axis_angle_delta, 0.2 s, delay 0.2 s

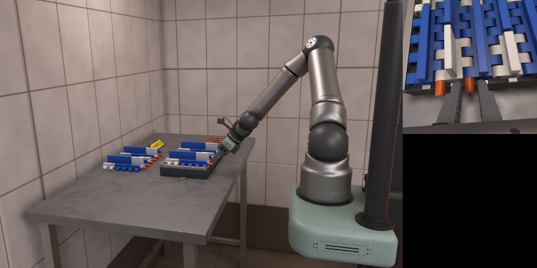R 446 -311 55, 64 -1 -77, -3 -100 0, 20. Base. Camera 149 1017 507, 25 -94 -24, -97 -25 -2

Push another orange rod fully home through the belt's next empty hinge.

position: -0.2 0.0 0.5; gripper: 2.4
base: 0.0 0.0 0.0
